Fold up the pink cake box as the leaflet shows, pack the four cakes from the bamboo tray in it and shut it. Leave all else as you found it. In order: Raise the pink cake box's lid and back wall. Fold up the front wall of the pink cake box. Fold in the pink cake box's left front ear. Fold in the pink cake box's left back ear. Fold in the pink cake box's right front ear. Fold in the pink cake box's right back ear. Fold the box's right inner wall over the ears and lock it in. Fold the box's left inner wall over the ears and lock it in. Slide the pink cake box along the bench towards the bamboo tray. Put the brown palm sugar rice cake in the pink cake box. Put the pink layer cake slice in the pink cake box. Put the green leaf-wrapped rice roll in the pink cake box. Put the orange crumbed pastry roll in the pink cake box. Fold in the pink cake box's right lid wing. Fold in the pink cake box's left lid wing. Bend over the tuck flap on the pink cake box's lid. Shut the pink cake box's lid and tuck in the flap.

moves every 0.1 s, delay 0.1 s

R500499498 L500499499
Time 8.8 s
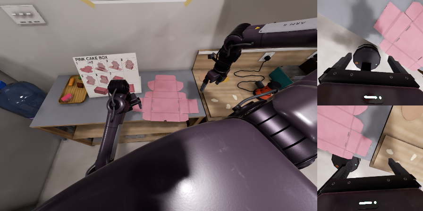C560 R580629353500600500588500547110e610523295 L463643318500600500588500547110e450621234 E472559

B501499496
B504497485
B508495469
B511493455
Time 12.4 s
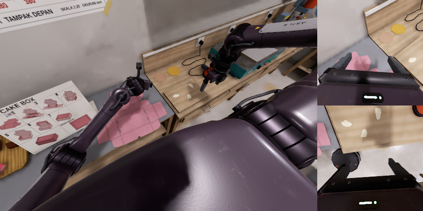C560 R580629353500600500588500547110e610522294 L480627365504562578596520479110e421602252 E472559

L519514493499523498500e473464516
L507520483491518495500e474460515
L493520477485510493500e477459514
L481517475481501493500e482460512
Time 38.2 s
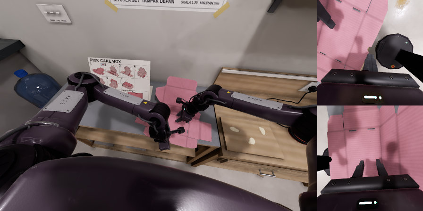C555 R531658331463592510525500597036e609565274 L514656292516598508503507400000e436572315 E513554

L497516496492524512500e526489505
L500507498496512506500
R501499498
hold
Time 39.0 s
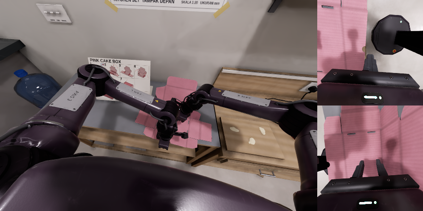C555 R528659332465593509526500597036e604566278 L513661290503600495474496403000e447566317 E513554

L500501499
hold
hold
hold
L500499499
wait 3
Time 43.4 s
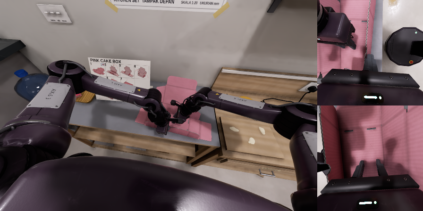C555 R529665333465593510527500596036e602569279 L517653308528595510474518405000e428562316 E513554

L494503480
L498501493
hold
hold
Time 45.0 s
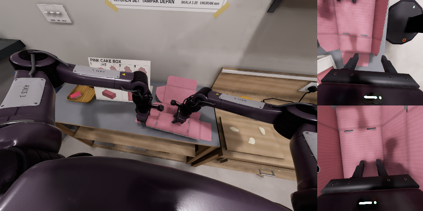C555 R529665333465593510527500596036e602569279 L485647322501600500474501404069e417551312 E513554

hold
hold
L501500500
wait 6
L499518499499500501500
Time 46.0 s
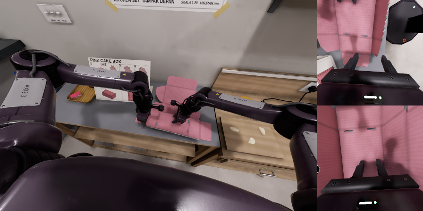C555 R529665333465593510527500596036e602569279 L486648322501600501474501404069e418551312 E513554

L500534501
L504528511
L511514521
L520504526
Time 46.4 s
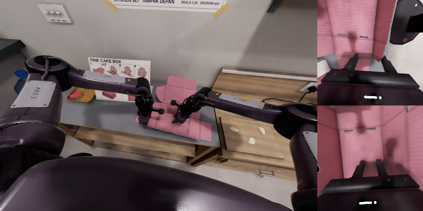C555 R529665333465593510527500596036e603569279 L487658325499600499474499404069e423557314 E513554

L527499525
L532496518e534499509
L534496508e535498508
L528499499
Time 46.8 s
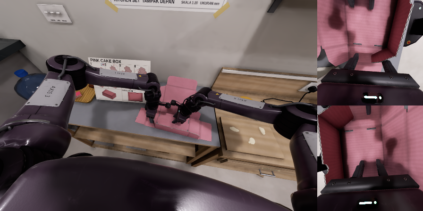C555 R529665332465593510527500596036e603569279 L497659334499600499473499404069e433558317 E513554

L520504492
L513508488
L509509487
L504506490
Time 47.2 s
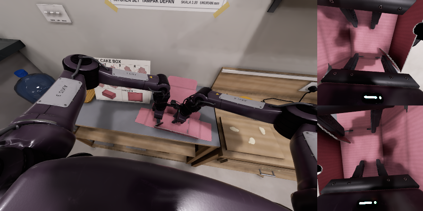C555 R528665332465593510527500596036e602569279 L507660332500600500474499404069e441559319 E513554

L500502495500500500540
L493495507500500500540
L484489517500499500540
L473490517499492496540
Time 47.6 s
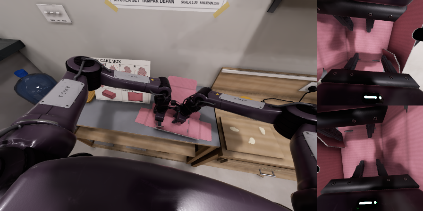C555 R528665333465593510527500596036e602569279 L507660331499600500473499404069e441559319 E513554

L464496513499485492536
L463501513502482491500
L469504516505481491500
L483504524505485495500
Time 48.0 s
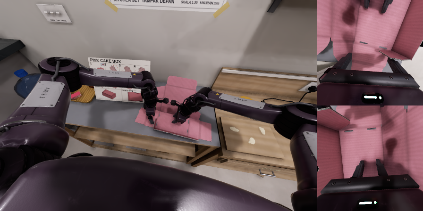C555 R529665332465593510527500596036e603569279 L492658338511599502496503400110e419559312 E513554

L496502529503490499500e505501502
L504501524501495500500e513498506
L506500515500500500460
L508500505500510500460
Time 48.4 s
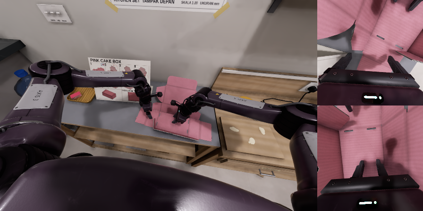C555 R529665332465593510527500596036e602569279 L489659348513599508509506401110e420559313 E513554

L509499498500519500460
L505499487499516500500
L499499478498510501500
L498500471496510504474
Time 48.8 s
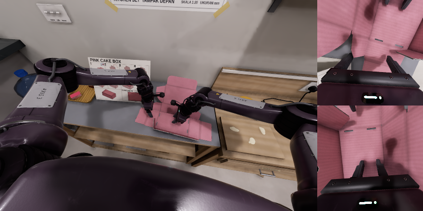C555 R529665332465593510527500596036e602569279 L492659348514599505490506401095e423558314 E513554

L500501471495511508500
L509498478498508510500
L518496484501506509495
L525496489503503505500e532497508
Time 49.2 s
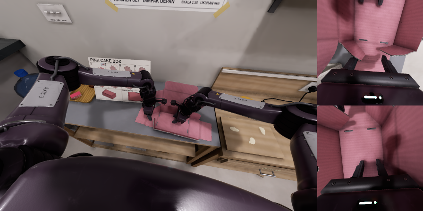C555 R529665332465593510527500596036e603569279 L493658337504600499476500403070e427557316 E513554

L526498493504501501509e524499505
L523502494e519503503
L518505495500500500523e517506502
L514506496499500500500e517504502
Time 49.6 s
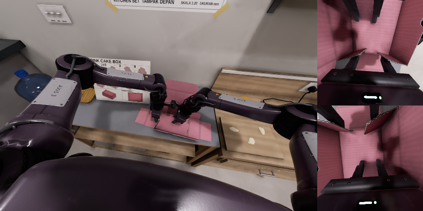C555 R529665332465593510527500596036e602570279 L503658334500600503473503404065e438558318 E513554

L510508495498500500533e513505501
L507508497498500500500
L504507497498500500508
L502505499
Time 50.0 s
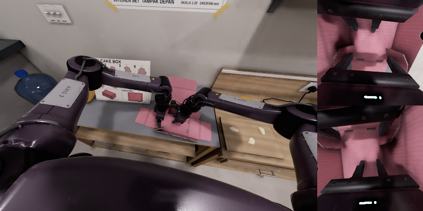C555 R528665332465593510527500596036e602570279 L509661332500600501473501404104e444560319 E513554

hold
hold
L499500500500500500490
L495495501501500500490
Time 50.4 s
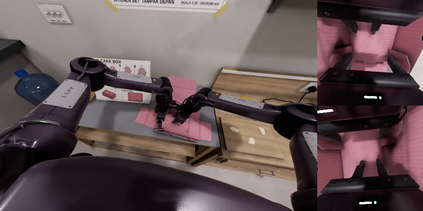C555 R529665332465593510527500596036e602570279 L509662332500600500474500404108e444561319 E513554

L490489503502500499490
L482486506503500499500
L476488507502500500495
L473495506498500501500
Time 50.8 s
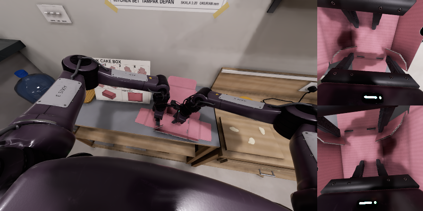C555 R528665332465593510527500596036e602570279 L503658334501600504474504404097e436557318 E513554

L474501505496500501500
L484502503
L494501500499500500500
hold
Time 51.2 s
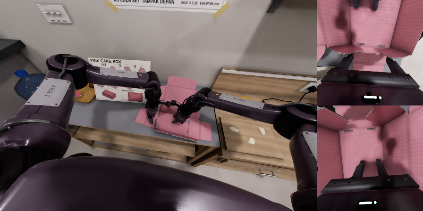C555 R529665332465593510527500596036e603570279 L495658336500600500473500404100e431557317 E513554

hold
hold
hold
hold
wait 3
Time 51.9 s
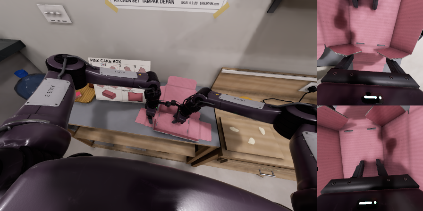C555 R529665332465593510527500596036e602570279 L495658336500600500474500404100e431557317 E513554

R511488486498500495500 L499507500
R524469474497500490533 L499515500
R531458470498500489500e520468490 L500515498
R535461465497500489500 L500512497e506505501
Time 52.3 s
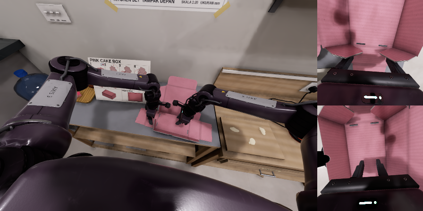C555 R535656325474596507527500596036e606565276 L495662335500600499474499404100e432558316 E513554

R539470461496500488500 L500509498
R540479458496500488500 L500507500
R538494454496500488500 L499508500
R534506454497500488500e512496486 L499507499
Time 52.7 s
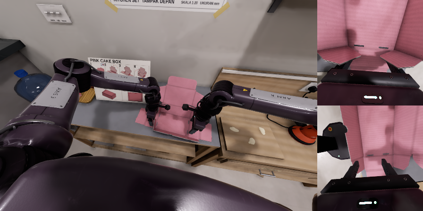C555 R552645308491600503527500596069e615554269 L495666336500600500473500404099e433561317 E513554

R520507471498500493500e505496493 L499507499
R506502491
R501500500499500499500
hold
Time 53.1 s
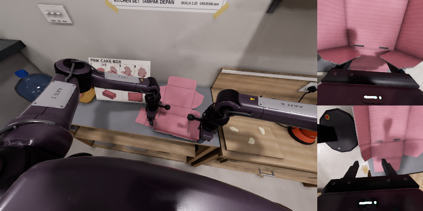C555 R559648299500600500527500596069e619552265 L495666336500600500473500404099e433561318 E513554

hold
hold
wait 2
R500521499
R500539501
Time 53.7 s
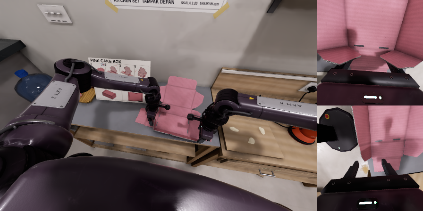C555 R560651299500600500527500596069e619554266 L495666336500600500473500404099e433561318 E513554

R502532513
R502514525
R498499538
R492491543e480494522
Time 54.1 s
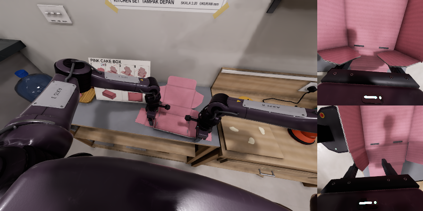C555 R560659309500600500527500596069e614559271 L495666337500600500474500404100e433561318 E513554

R482491535e477494523
R474494522e476499521 L499507498
R473500510
R477506503
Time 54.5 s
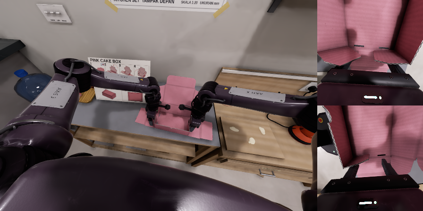C555 R552657319500600500526500596069e606557278 L495666336500600500474500404100e433561317 E513554

R482510498
R486509496
R491507495
R497503497500500500540
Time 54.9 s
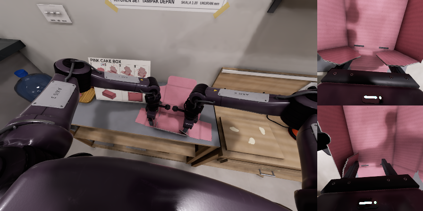C555 R545661318500600500527500596069e600560282 L495666336500600500474500404100e433561317 E513554

R509494501500500500540
R522487504500502501540
R532489502501508504540
R538496497503514507540
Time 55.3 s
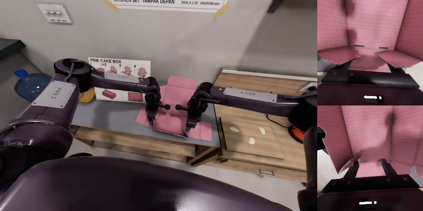C555 R553657319498600500532500595083e608558277 L495666336500600500474500404100e434561317 E513554

R538504496506518507527
R535510500508519505500e529504466
R528509515507516502500e512503484
R520504529504511500500e498503502
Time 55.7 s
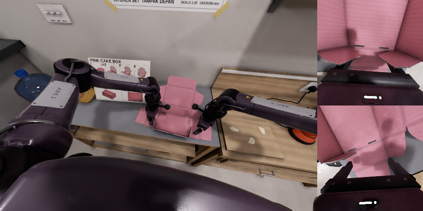C555 R567660319491599511554496584109e619559265 L495666336500600500474500404100e433561317 E513554

R510502527e492500511
R503500517500499499460e493500509
R495499509500489499460e492499510
R490500502500482500460
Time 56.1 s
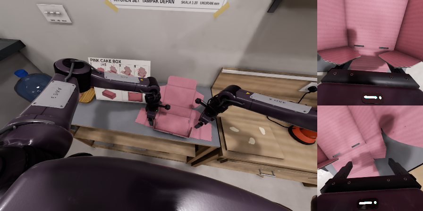C555 R570661330492599513553494584110e617560268 L495666336500600500474500404100e433561317 E513554

R489500492500484501500
R489498481498489500473
R485496470494490498500
R482492470492490495500
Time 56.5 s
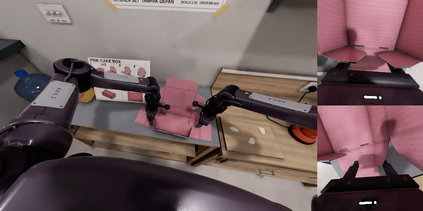C555 R565659323491599508536496593070e616558268 L495666336499600500474500404100e433561317 E513554

R479490482493492493500
R476493495496494492508
R474496504499497495500
R473499508501499498514e478499519
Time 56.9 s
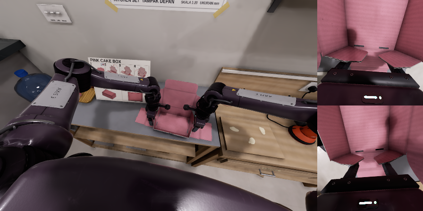C555 R557656318499600501527499596069e611557274 L495666336500600500473500404100e433561317 E513554

R477503507
R482506505500500500526
R486508503
R489509501499500500514
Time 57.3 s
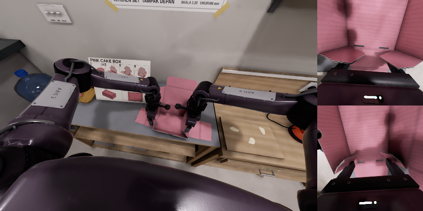C555 R548658321501600501527499596095e603558281 L495666336500600500474500404100e433561317 E513554

R492509501
R494508500499500501500
R497506501
hold
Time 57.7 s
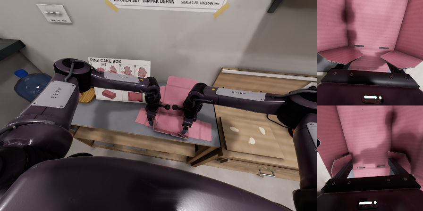C555 R545662322500600500527500596109e599561283 L495666336500600500474500404100e433561317 E513554

hold
R501499499500500500490
R505494498
R510487498501500499500
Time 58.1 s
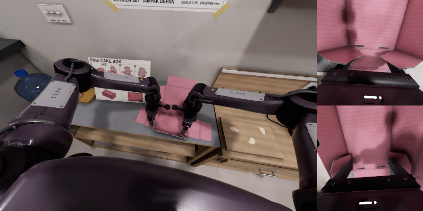C555 R546661322500600500527500596109e600560283 L495666336500600500474500404100e433561317 E513554

R517485496
R523488494501500500494
R527494491500500501500
R525499491498500501500
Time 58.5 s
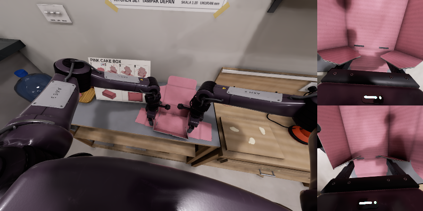C555 R554656320500600502527498596099e606557279 L495666336500600500474500404100e433561317 E513554

R515501494
R505501498
hold
hold
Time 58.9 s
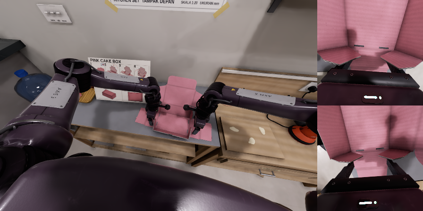C555 R559657318499600500527500596100e611557275 L495666336500600500474500404100e433561317 E513554

hold
hold
R506498493502514502460e509500491
R512496487503529504460e521501478
R515497486504534505460e523504473
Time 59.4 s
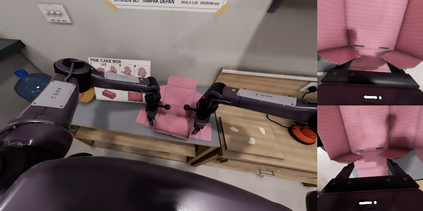C555 R561656316498600502541499591100e616557270 L495666336500600500474500404100e434561317 E513554

R516498489504534505500e522504472
R516499493504534505460
R518500495504534504464
R519501498504533504500
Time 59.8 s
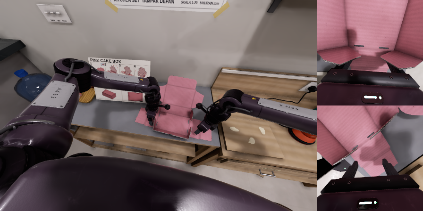C555 R567655312494599509578499563067e622558260 L495666336500600500474500404100e433560317 E513554

R520503501504533505500
R521504503504534505500
R521504504504534505500e507502483
R522504504504533504500e506501485
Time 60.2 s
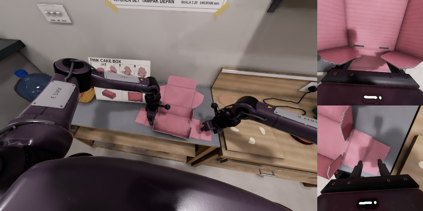C555 R576656312494598519599503515046e628561250 L495666336500600500474500404100e433561317 E513554

R521504504504531504500e505502486
R512502502503519503500
hold
hold
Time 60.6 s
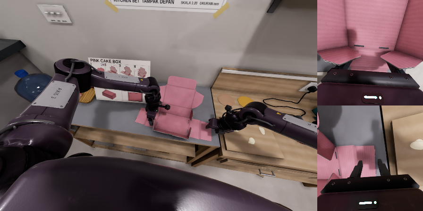C555 R584658314498597526596509474046e630561244 L495666336500600500474500404100e433561317 E513554

hold
hold
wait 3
R499499501
hold
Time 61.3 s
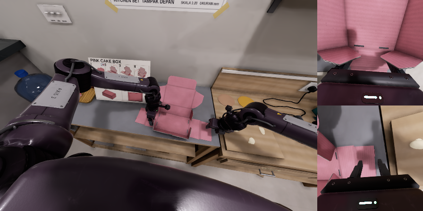C555 R584658314498597526596509474046e630561243 L495666336500600500474500404100e433561317 E513554

R499500500
hold
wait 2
R499508500
R498516501499501499500
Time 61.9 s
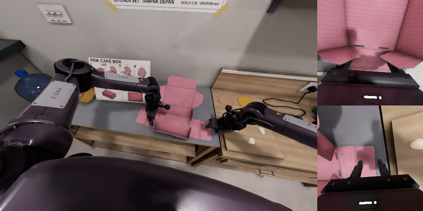C555 R584660314498597526596509474046e630562244 L495666336500600500474500404100e433561317 E513554

R498516501
R498512501500500500500
R499508500
R497504500
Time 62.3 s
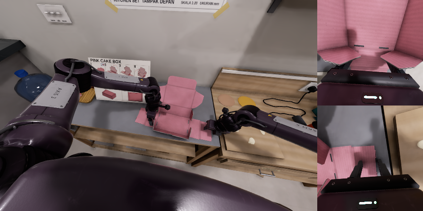C555 R584665314498597525596508473046e629564246 L495666336500600500474500404100e433561317 E513554

R495502501
R493501501
R492499501
R494497501
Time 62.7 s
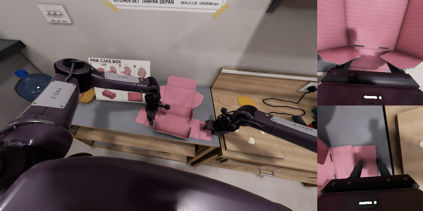C555 R582665315499597525596508473046e628565248 L495666336499600500474500404100e433561318 E513554

R497491501
R496486501
R494482502
R491480503
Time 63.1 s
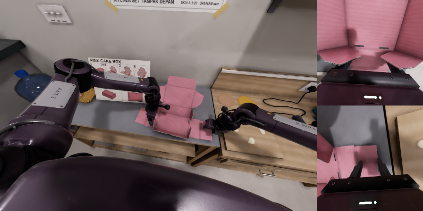C555 R581661315499597525596508473046e628563247 L495666336499600500474500404100e433561317 E513554

R487479504
R483480505e497493510
R481483505e496493512
R479486506
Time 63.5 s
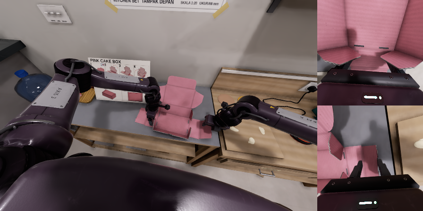C555 R577653316499597525596508473046e627561250 L494666337499600500474500404100e433561318 E513554

R479490506
R482493505
R493494502501500503500
R506494498502500505500
